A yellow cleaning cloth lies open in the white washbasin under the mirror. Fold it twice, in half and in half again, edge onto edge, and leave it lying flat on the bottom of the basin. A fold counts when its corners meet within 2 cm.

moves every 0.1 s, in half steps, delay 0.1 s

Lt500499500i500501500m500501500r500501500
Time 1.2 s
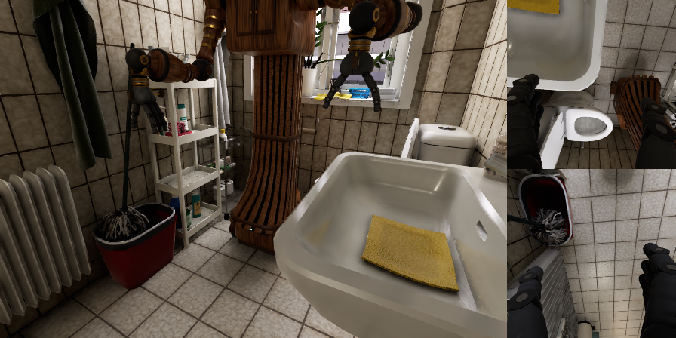C520 R401548488500600500588500452126t500425645i523574647m500574647r477574647e442495563 L578522446500600500412500548126t500576645i523426647m500426647r477426647e639452505

L504498486498490499500t500491500i500509500m500509500r500509500
L510496466498476496500t500488500i500512500m500512500r500512500
L515494453498466496500t500489500i500511500m500511500r500511500
L515492450498464496500t500491500i500511500m500511500r500511500
L516488451496464495500t500493500i500511500m500511500r500511500
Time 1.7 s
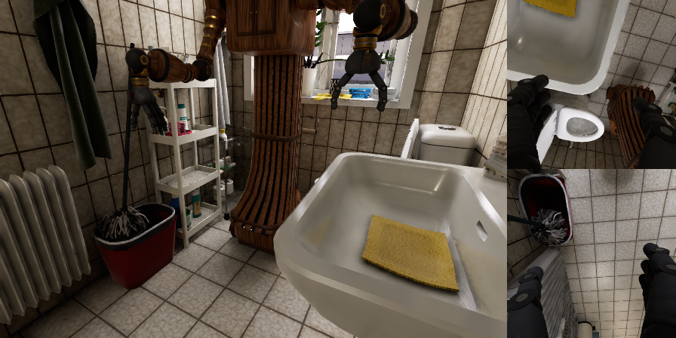C520 R401548488500600500588500452126t500425645i523574647m500574647r477574647e442495563 L581521437503600499404503527106t500563645i523440647m500440647r477440647e634459504

L516486451496464495500t500494500i500511500m500511500r500511500
L516486451496464495500t500494500i500511500m500511500r500511500
L515484453496464495500t500493500i500511500m500511500r500511500
L517482454493464496500t500492499i500511500m500511500r500511500
L518482452493464496500t500491499i500511500m500511500r500511500
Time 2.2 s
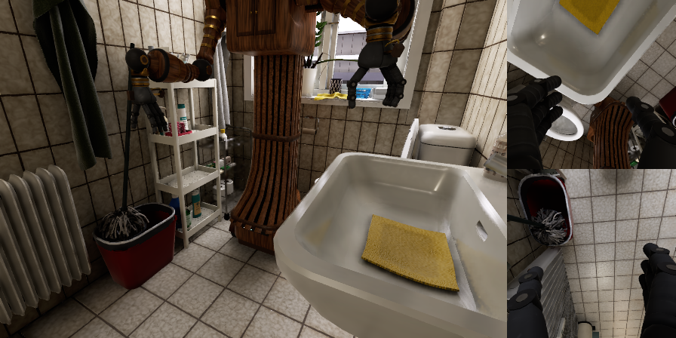C520 R401548488500600500588500452126t500425645i523574647m500574647r477574647e442495563 L586517423508600497401507491080t500554646i523456647m500456647r477456647e626465498

L519480455493464496500t500490500i500512500m500512500r500512500
L518478457493464496500t500490500i500512500m500512500r500512500
L518476457493464496500t500490500i500512500m500512500r500512500
L517474454493464496500t500490500i500506500m500506500r500506500
L519470455492464497500t500489500i500505500m500505500r500505500
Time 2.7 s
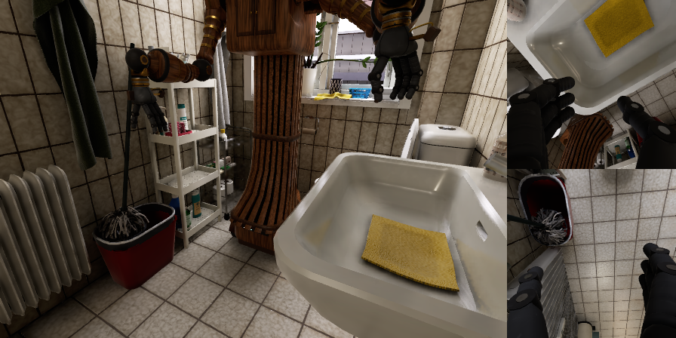C520 R401548488500600500588500452126t500425645i523574647m500574647r477574647e442495563 L591510410513599495410509457051t500541645i523472647m500472647r477472647e617467491

L519466458492466497500t500488500
L519460458492466497500t500492500i500501500m500501500r500501500
L519458458492464497500t500492498i500505499m500505499r500505499
L519456458490464496500t500496500i500501500m500501500r500501500
L519454458490464496500t500493498i500503499m500503499r500503499
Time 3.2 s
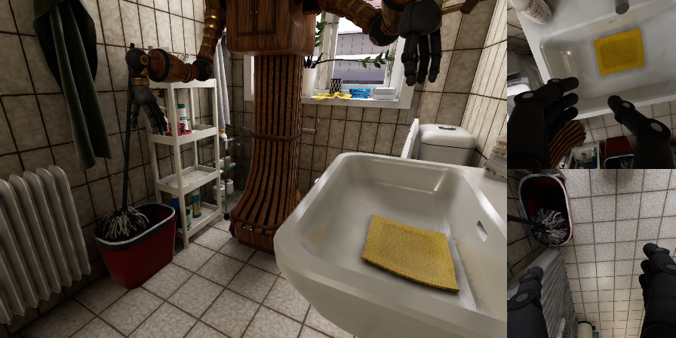C520 R401548488500600500588500452126t500425645i523574647m500574647r477574647e442495563 L597500398517598492430506428036t500529645i523476647m500476647r477476647e610464482

L521450459492464497500t500487496i500505498m500505498r500505498
L520446461489466498500t500499500i500498500m500498500r500498500
L514460473492476497500
L506482490497490498500i500496501m500496501r500496501
hold
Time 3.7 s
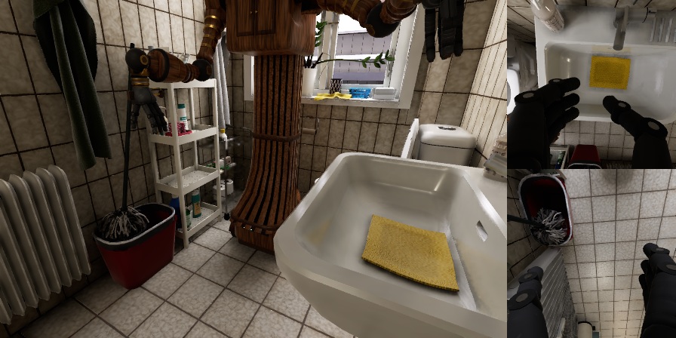C520 R401548488500600500588500452126t500425645i523574647m500574647r477574647e442495563 L601489390520597491451502413032t500525644i523476646m500476646r477476646e605460475

hold
L500500500500500500500
R500500500
R500506500e500508500 L500506500e500506500
R500514500e500516500 L500514500e502516501
R502520501e500524500 L500520500e502522501
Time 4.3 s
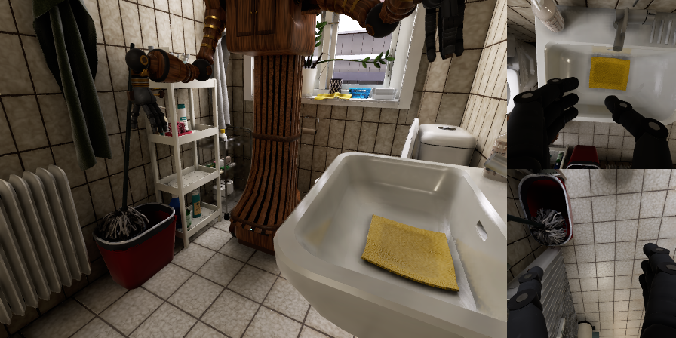C520 R401548488500600500588500452126t500425645i523574647m500574647r477574647e442496563 L601490390521597491451502413034t500527645i523475646m500475646r477475646e604460475

R500526500e500528500 L500526500e502528501
R499534502e500536500 L500534500e502534501
R499540502e500540500 L500540500e502540501
R500546500e500542500 L500546500e502542501
R500550500e500542500 L502550501e501544503
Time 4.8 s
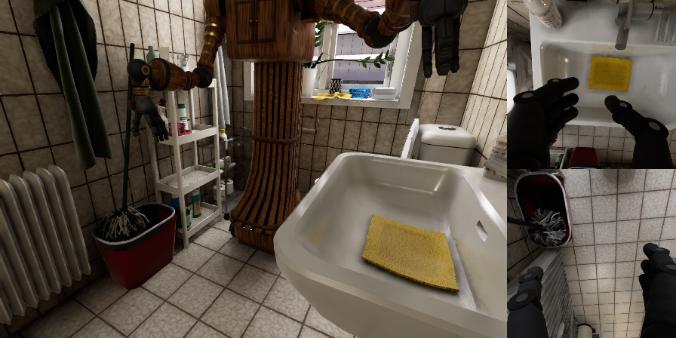C520 R401559488500600500588500452126t500425645i523574647m500574647r477574647e442506563 L601500390521597491451502413034t500527645i523475646m500475646r477475646e604471475

R500546500e500542500 L501548503e501544503
R502540501e500542500 L499540502e502542501
R502540501e500542500 L500540500e500540500
R500540500e500540500 L500540500e500540500
R500538500e500540500 L500536500e500540500
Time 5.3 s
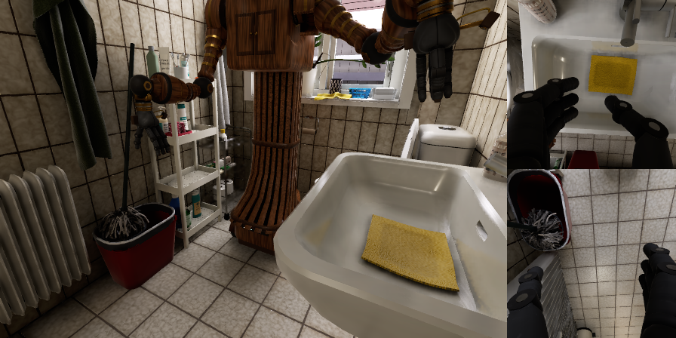C520 R401570488500600500588500452126t500425645i523574647m500574647r477574647e442516563 L601512390521597491451502413034t500527645i523475646m500475646r477475646e604481475

R500538500e500540500 L500538500e502540501
R499538502e500540500 L502538501e502540501
R500538500e500540500 L501538503e502540501
R500538500e500540500 L499538502e500540500
R500540500e500540500 L500540500e500540500
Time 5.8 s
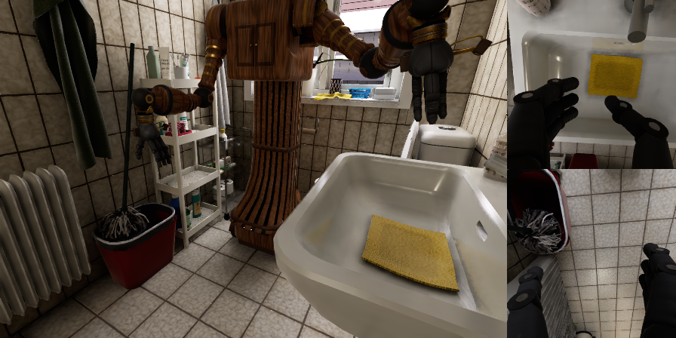C520 R401582488500600500588500452126t500425645i523574647m500574647r477574647e442529563 L601524390521597491451502413034t500527645i523475646m500475646r477475646e604495475

R500540500e500540500 L500540500e500540500
R500538500e500540500 L500538500e500540500
R502540501e500540500 L500540500e500540500
R502540501e500540500 L500540500e502540501
R499538502e500540500 L501538503e502540501
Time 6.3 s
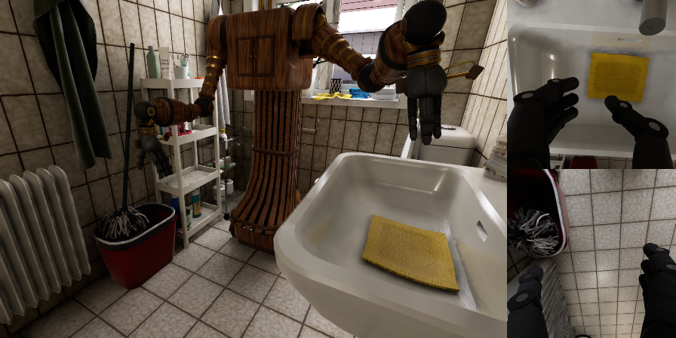C520 R401594488500600500588500452126t500425645i523574647m500574647r477574647e442541563 L601535390521597491451502413034t500527645i523475646m500475646r477475646e604506475

R500536500e500540500 L502536501e502540501
R500540500e500540500 L500538500e500540500
R500538500e500540500 L500538500e500540500
R500540500e500540500 L500540500e500540500
R500538500e500540500 L500538500e500540500
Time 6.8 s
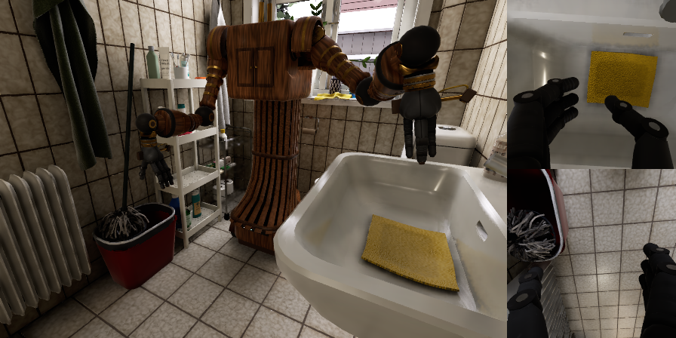C520 R401605488500600500588500452126t500425645i523574647m500574647r477574647e442552563 L601546390521597491451502413034t500527645i523475646m500475646r477475646e604517475

R500538500e500540500 L499538502e500540500
R500538500e500540500 L499540502e502540501
R499540502e500540500 L500540500e502540501
R499538502e500540500 L500538500e500540500
R502540501e500540500 L500538500e500540500
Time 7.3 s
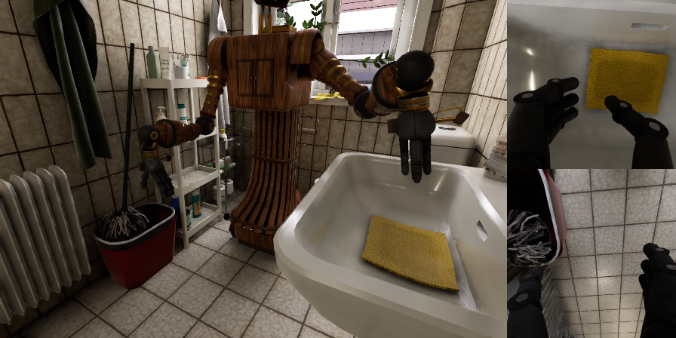C520 R401616488500600500588500452126t500425645i523574647m500574647r477574647e442563563 L601558390521597491451502413034t500527645i523475646m500475646r477475646e604528475

R502538501e500540500 L500536500e500538500
R500538500e500540500 L500538500e502540501
R500538500e500540500 L502540501e502540501
R500538500e500540500 L502538501e502540501
R500538500e500540500 L500538500e500540500
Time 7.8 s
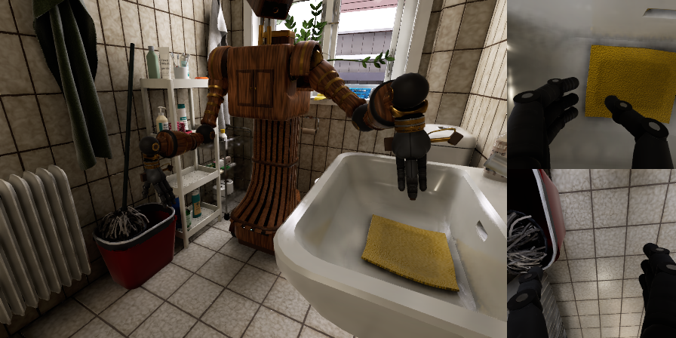C520 R401627488500600500588500452126t500425645i523574647m500574647r477574647e442574563 L601569390521597491451502413034t500527645i523475646m500475646r477475646e604539475

R500536500e500540500 L500534500e500540500
R500530500e500540500 L500530500e501538498
R500522500e500532500 L500522500e501530498
R500514500e500520500 L500514500e500520500
R500508500e500510500 L500508500
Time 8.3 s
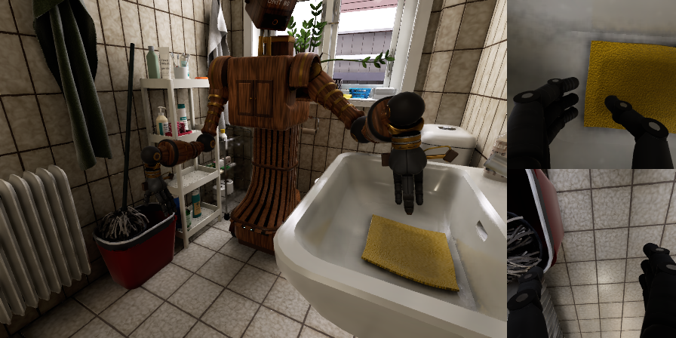C520 R401636488500600500588500452126t500425645i523574647m500574647r477574647e442584563 L601577390521597491451502413034t500527645i523475646m500475646r477475646e604548475

hold
hold
hold
L502508497508500510500
L505516492516502519500
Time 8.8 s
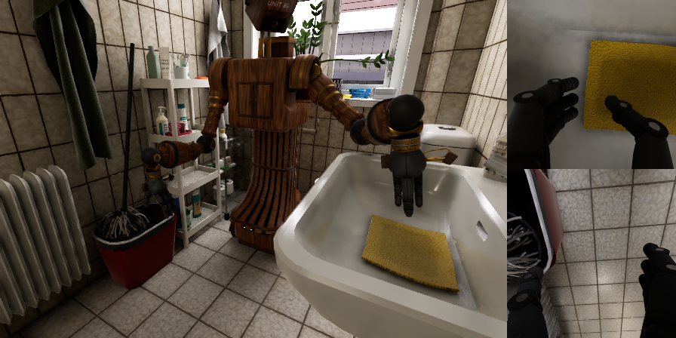C520 R401636488500600500588500452126t500425645i523574647m500574647r477574647e442584563 L601578389518598493451503413034t500527645i523475646m500475646r477475646e603548474

L506522490520504522500
L506530490520502522500
L504538493514502516500
L501544498506502509500
L500540500502500504500
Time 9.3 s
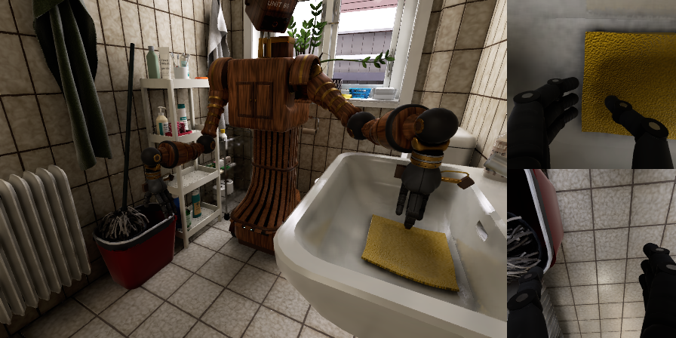C520 R401636488500600500588500452126t500425645i523574647m500574647r477574647e442584563 L602586388502600507448507415034t500527645i523475646m500475646r477475646e598542468

L501530498
L500514500
Lt500501501
hold
hold
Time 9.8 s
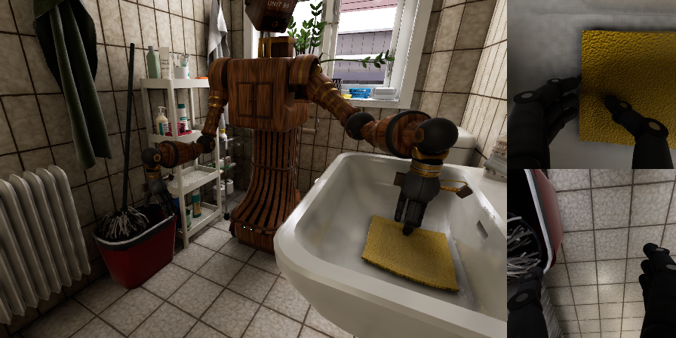C520 R401636488500600500588500452126t500425645i523574647m500574647r477574647e442584563 L602590387500600507448506415034t500526644i523475646m500475646r477475646e597543468

Lt500492500i500499500m500499500r500499500
Lt500481497i500502500m500501500r500501500
Lt500481497i500508501m500510500r500509501
L502512501t500481496
Lt500487497i500506501m500507500r500507501
Li500500502m500504500r500501501
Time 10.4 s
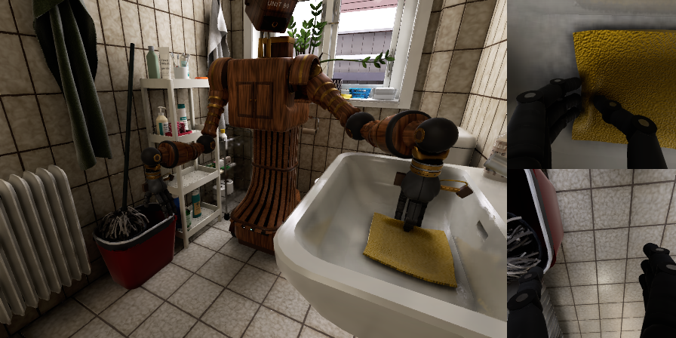C520 R401636488500600500588500452126t500425645i523574647m500574647r477574647e442584563 L602590387501600508448507415011t500510642i523479647m500481647r477479647e597543468

Li500498502r500498502
L498514499
hold
hold
L505500510
L512484522
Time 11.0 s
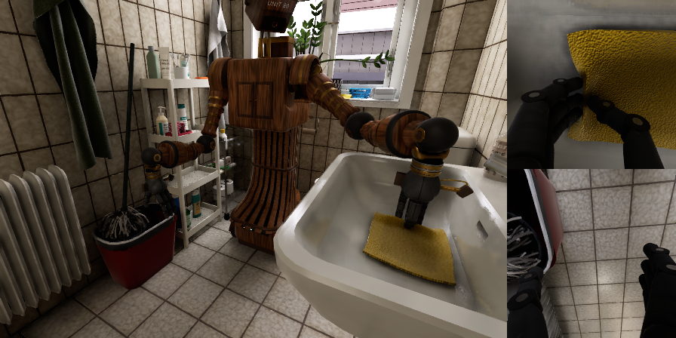C520 R401636488500600500588500452126t500425645i523574647m500574647r477574647e442584563 L602590388501600508448507415004t500503641i523480648m500482647r477481648e598543468

L516468524i500499501r500500501
L512454519i500501500
L501452506493500500500
L490458489485500498500
L480468471479500496500
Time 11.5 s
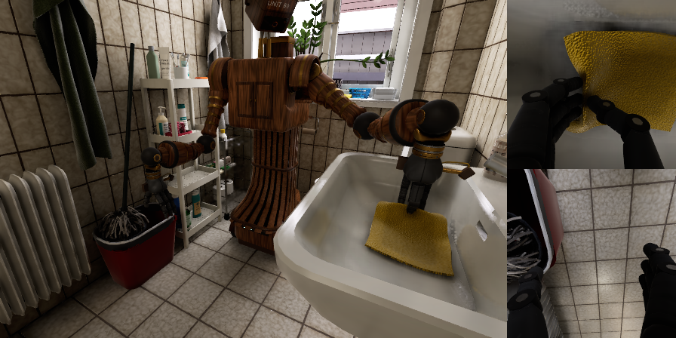C520 R401636488500600500588500452126t500425645i523574647m500574647r477574647e442584563 L604580391501600504448504415003t500503641i523480649m500482647r477480649e605543472

L470480458474500496500
L467488451476500497500
L469496452480500497500
L480500471
hold
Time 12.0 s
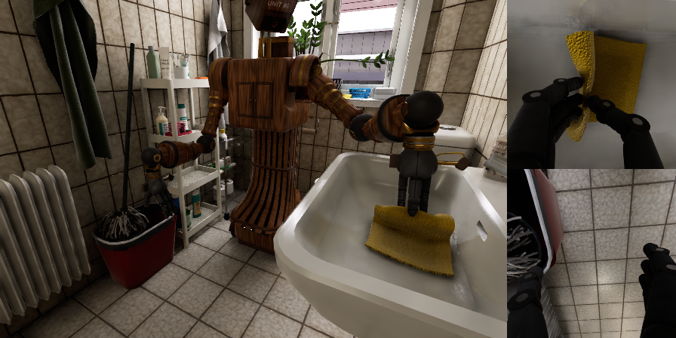C520 R401636488500600500588500452126t500425645i523574647m500574647r477574647e442584563 L596576379505599484448489415003t500503641i523480649m500482647r477481649e600544470

L500498500
hold
hold
hold
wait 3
L494508480501500503500
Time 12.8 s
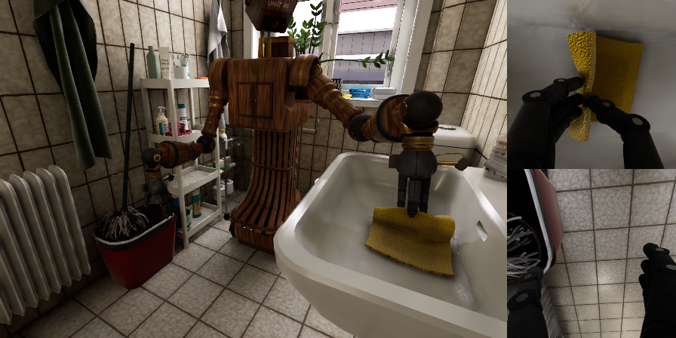C520 R401636488500600500588500452126t500425645i523574647m500574647r477574647e442584563 L596576379505599484448489415003t500503641i523480649m500482647r477481649e600544470

L488516459501498506500
L484520454501498506500
L482524458500498504500
L483524463500498504500
L482524468500498504500
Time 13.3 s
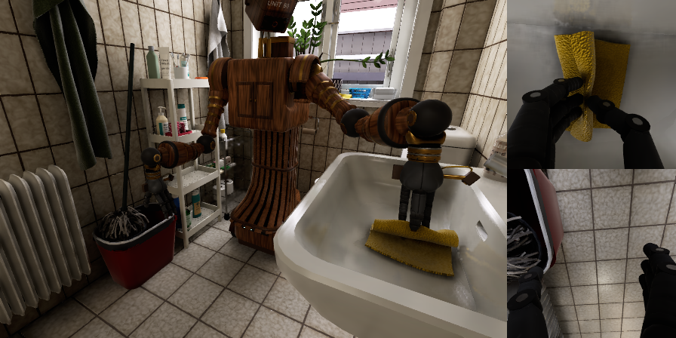C520 R401636488500600500588500452126t500425645i523574647m500574647r477574647e442584563 L593581369501599485450487415003t500503641i523480649m500482647r477481649e589538463

L484522473
L487520480499500502500
L493510489
hold
L500500500
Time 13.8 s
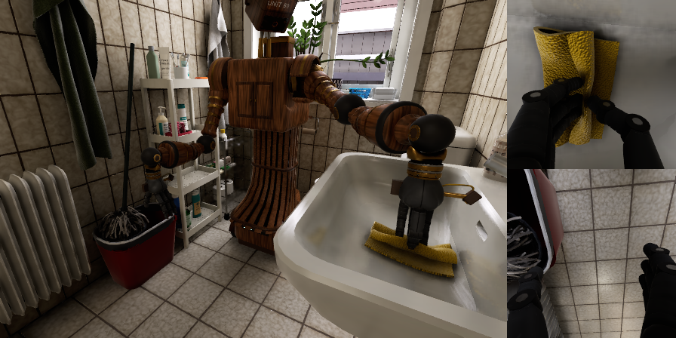C520 R401636488500600500588500452126t500425645i523574647m500574647r477574647e442584563 L589586363498599485450486414003t500503641i523480649m500482647r477481649e581527457

hold
hold
Lt500511504i500492498m500490500r500493498
Lt500520504
Lt500521504i500492498m500490499r500493498
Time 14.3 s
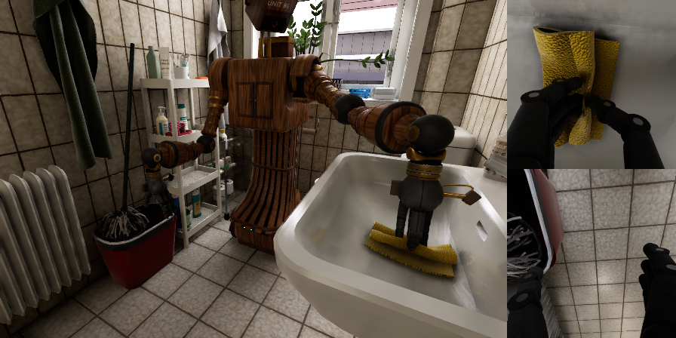C520 R401636488500600500588500452126t500425645i523574647m500574647r477574647e442584563 L589587363498599485450486414016t500510643i523476647m500477647r477477648e581527457

Lt500521503r500494499
Lt500521501i500497500m500497500
Lt500521500
Lt500517499
hold
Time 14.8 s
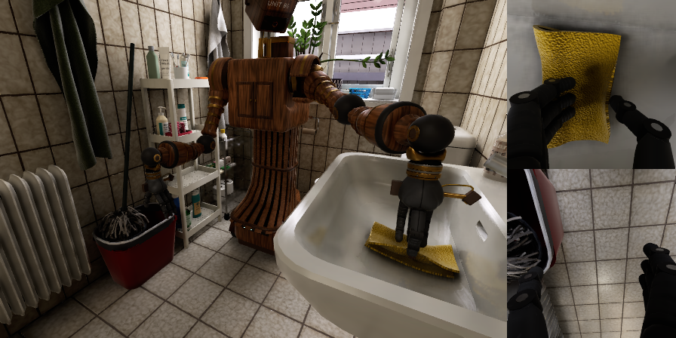C520 R401636488500600500588500452126t500425645i523574647m500574647r477574647e442584563 L589587363498599485451486414050t500539646i523471647m500471647r477471647e581527457

hold
hold
hold
hold
L499472502500502500500
L498446503501510498500
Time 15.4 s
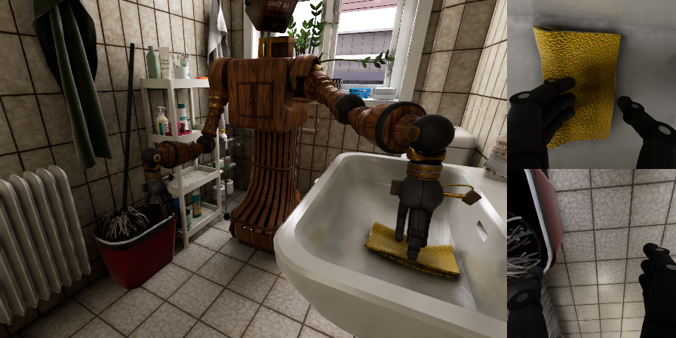C520 R401636488500600500588500452126t500425645i523574647m500574647r477574647e442584563 L589586363498599485450486414056t500544645i523471647m500471647r477471647e581527457

L495450504500534496500
L491464506498558492500
L490480508500576488500
L490490508501584487500
L487492509499586487500
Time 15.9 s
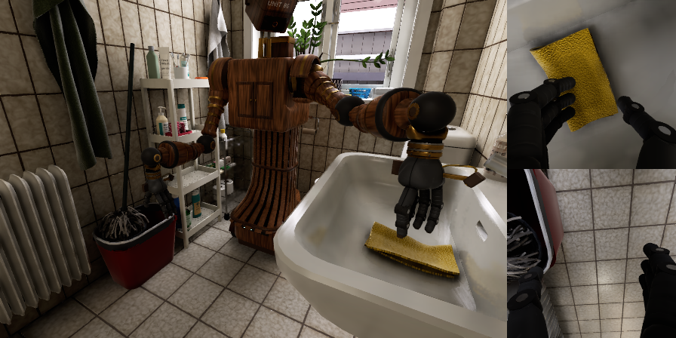C520 R401636488500600500588500452126t500425645i523574647m500574647r477574647e442584563 L587576365498599486411492455056t500544645i523471647m500471647r477471647e582528458

L489496510499588487500
L493498507500588488500
L493496507500588488500
L490496508500588488500
L493498507500588488500
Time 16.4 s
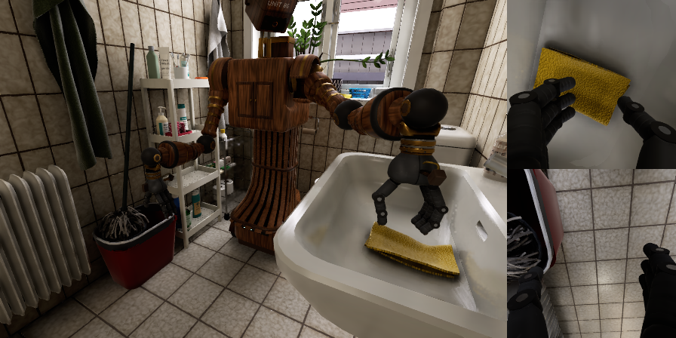C520 R401636488500600500588500452126t500425645i523574647m500574647r477574647e442584563 L584575367499599487407504538056t500544645i523471647m500471647r477471647e582532459

L493498507500588488500
L493498507500588488500
L493498507499588490500
L493496507499588490500
L493498507502588489500
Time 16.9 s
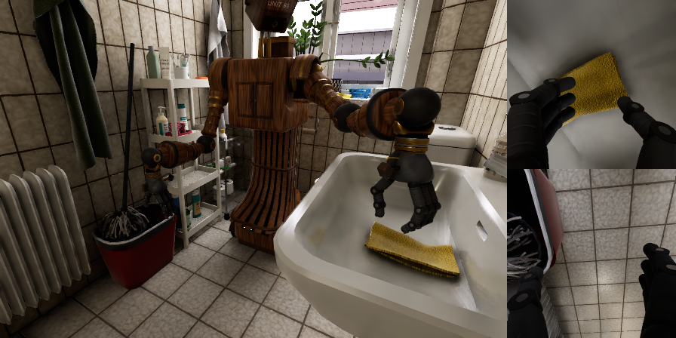C520 R401636488500600500588500452126t500425645i523574647m500574647r477574647e442584563 L582574369499599488468511594056t500544645i523471647m500471647r477471647e582535460

L491498506502588489500
L493498507499588490500
L493498507499588490500
L495500508501588491500
L493498507501588491500
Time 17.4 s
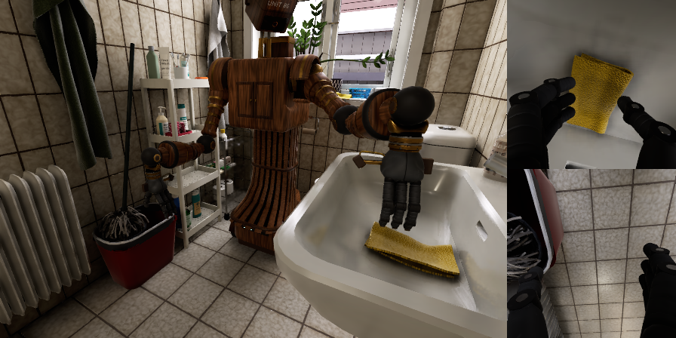C520 R401636488500600500588500452126t500425645i523574647m500574647r477574647e442584563 L580574370499599489543510590056t500544645i523471647m500471647r477471647e582536460

L493498507501588491500
L493498507501588491500
L493500507501588491500
L493500507501588491500
L493500507501588491500
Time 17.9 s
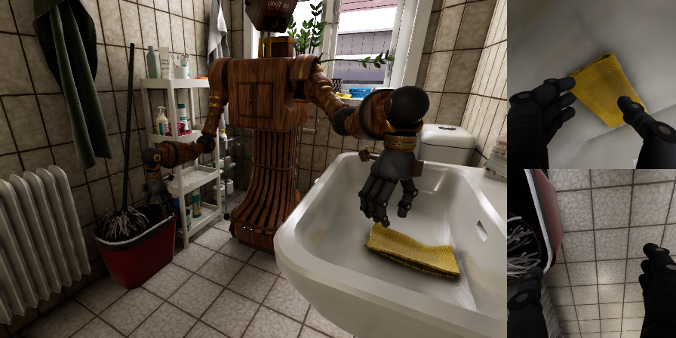C520 R401636488500600500588500452126t500425645i523574647m500574647r477574647e442584563 L578574373499600491598502518056t500544645i523471647m500471647r477471647e582538461

L493498507501588491500
L493498507501588491500
L493500507501582494500
L495500504500552496500
hold
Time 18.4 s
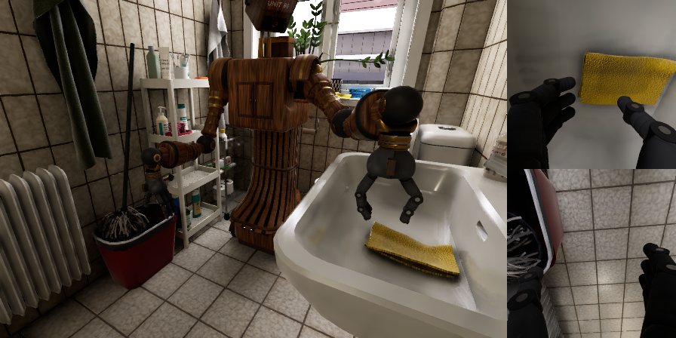C520 R401636488500600500588500452126t500425645i523574647m500574647r477574647e442584563 L577574374500600492585496448056t500544645i523471647m500471647r477471647e581539461

L500498500500502500500
hold
L501502498502500501500t500496500i500496500m500496500r500496500
L503514492507502504500t500495500
L501530487514506508500i500497500r500497500
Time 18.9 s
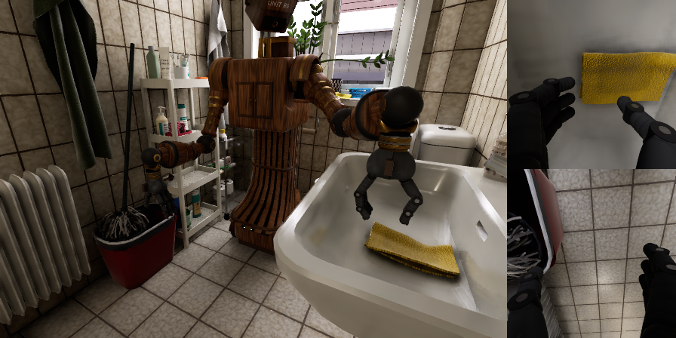C520 R401636488500600500588500452126t500425645i523574647m500574647r477574647e442584563 L577576374498600495584498446056t500542645i523468647m500469647r477468647e580537460

L500538488514506508500t500495500
L500540493510504504500t500495500
L502538497506502501500t500495500
L500534500t500498500i500501500m500501500r500501500
L500530500t500494499i500503499m500503499r500503499
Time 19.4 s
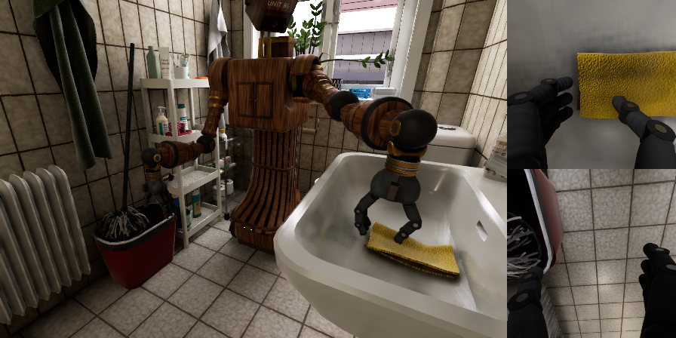C520 R401636488500600500588500452126t500425645i523574647m500574647r477574647e442584563 L577585372494600504582507443052t500537645i523467647m500467647r477468647e575524456

L500526500t500498500i500499500m500500499r500499500
L500512500i500499500m500499500r500499500
hold
L500508500500500500500r500497501
Li500498501
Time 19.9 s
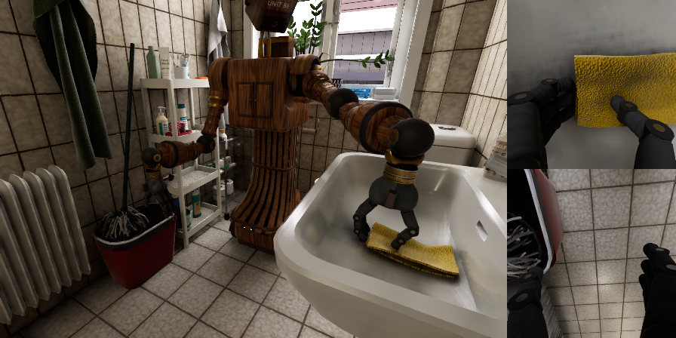C520 R401636488500600500588500452126t500425645i523574647m500574647r477574647e442584563 L577589372494600503582507443049t500534645i523468646m500468646r477469646e574523455

R500500500 Lt500497500i500502501m500502501r500502501
L503508499t500488500i500511500m500511500r500511500
L505510496498500499500i500512500m500512500
L508510495t500488500i500512500m500512500r500512500
L507510497499500497500t500488500i500512500m500512500r500512500
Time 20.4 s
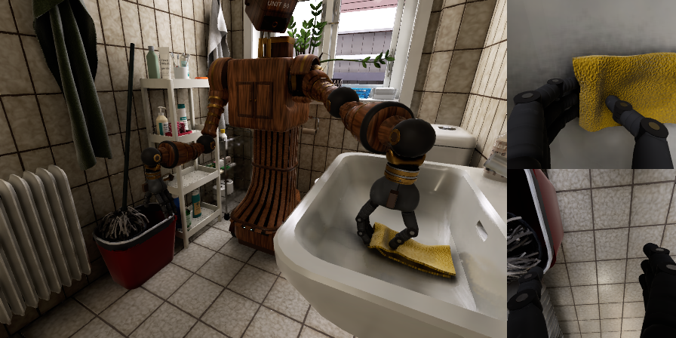C520 R401636488500600500588500452126t500425645i523574647m500574647r477574647e442584563 L578589371494600502582506443029t500525645i523478646m500478646r477479646e574521455

L507510497498500496500t500495499i500501500m500502500r500502500e504520505
L506508499497500498500t500484494i500507498m500508498r500508498e505538508
L506508499498500499500t500474488i500513495m500513495r500513495
L504508498497498498500t500472486i500516494m500516494r500516494
L503506499496498495500r500512495
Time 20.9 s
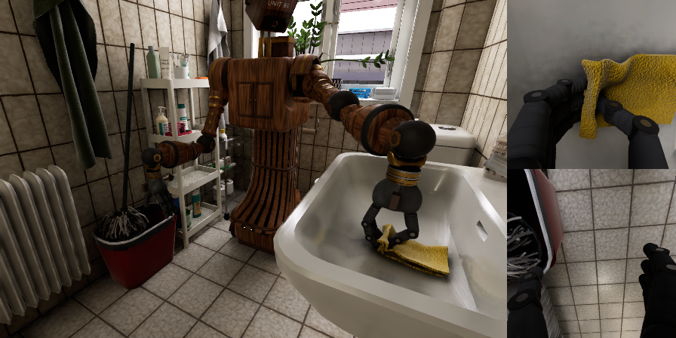C520 R401636488500600500588500452126t500425645i523574647m500574647r477574647e442584563 L579590370497600499582502443007t500510641i523489644m500486645r477490644e575526456

L504506500496500495500i500510496m500514495r500510496
L506506499496500495500t500481490i500510497
L507508497495500492500t500482491i500509497r500508497
L504508498495500492500t500483491
L502508501496500495500t500484492i500508497m500513496
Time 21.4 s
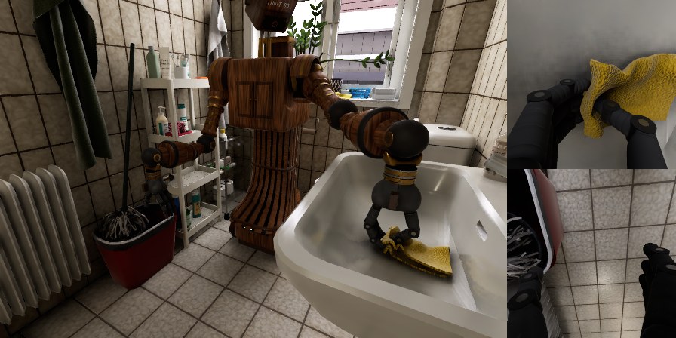C520 R401636488500600500588500452126t500425645i523574647m500574647r477574647e442584563 L580590369503600494582495444006t500510641i523490644m500486645r477492644e576533458

L502508501498500496500r500506497
Lt500485493r500506498
Li500507498m500512497
hold
Lt500486493
Lt500486494r500505498
L502508501t500488495i500506498m500510497
L502494501i500505498r500504499
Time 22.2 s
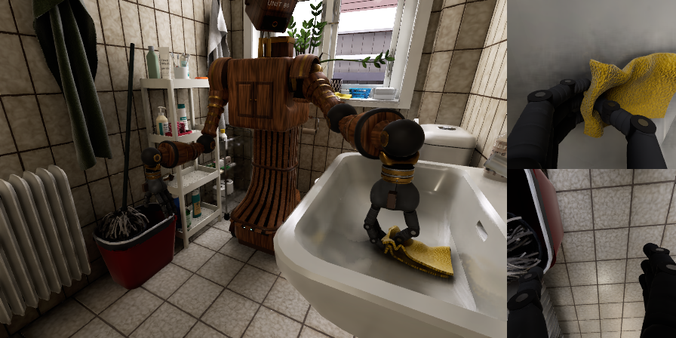C520 R401636488500600500588500452126t500425645i523574647m500574647r477574647e442584563 L580590369504600493582493444007t500510642i523490645m500486646r477492644e577535459

L499480502t500489495
L499468502t500490496m500510497r500503499
L503462499t500491496i500504499
L514464492498500499500t500492497m500509498r500502499
L524470484497500498500t500493497i500503499
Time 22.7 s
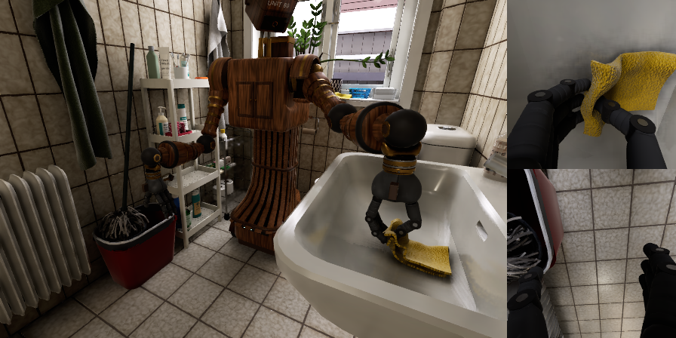C520 R401636488500600500588500452126t500425645i523574647m500574647r477574647e442584563 L581584369504600493582493444008t500510643i523490645m500485647r477492645e577534459

L534480476497500498500i500503499m500508497
L536488476497500498500t500494498m500507498r500501500
L524492484497500498500t500495498i500502500
Lm500506498
L501500498t500496499r500501500
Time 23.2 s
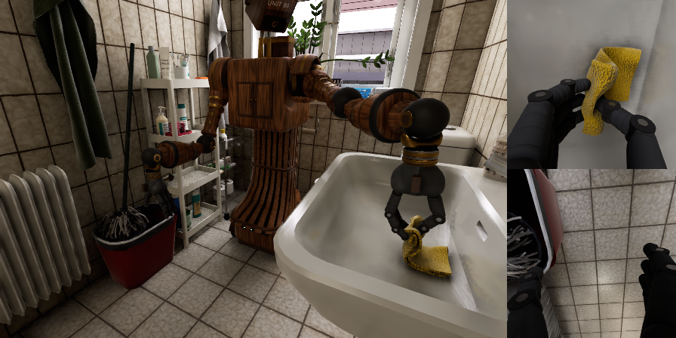C520 R401636488500600500588500452126t500425645i523574647m500574647r477574647e442584563 L588579364506599490582490444008t500511643i523490645m500485647r477491645e577521455

Li500501500
Lt500497499m500505498r500499500
L502500501498500499500t500498500m500505499
L511508493493500500500t500499500i500501500m500504499
L523516486486500503500i500499500r500499501
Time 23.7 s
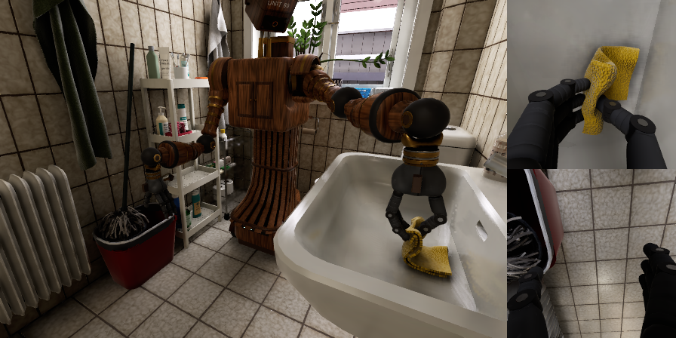C520 R401636488500600500588500452126t500425645i523574647m500574647r477574647e442584563 L589579364507599489582488444010t500513644i523489646m500485647r477490646e578524456

L526520485485500505500t500499500
L525520487489500503500
L519518488492500502500t500499500
L514516490493500500500m500503499
L509510494
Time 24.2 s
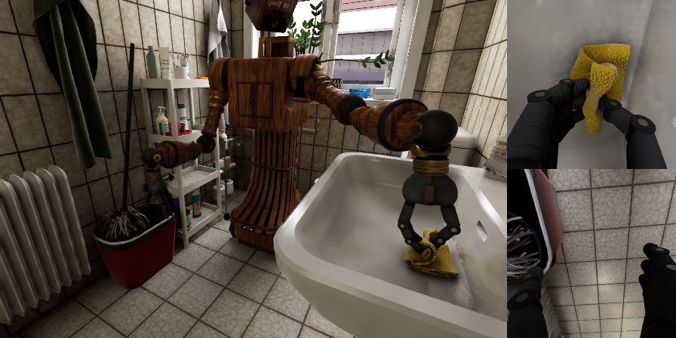C520 R401636488500600500588500452126t500425645i523574647m500574647r477574647e442584563 L595585360504598479582484445011t500514645i523488646m500486647r477489647e582528458

Lt500499499
hold
hold
hold
L491484506506500499500
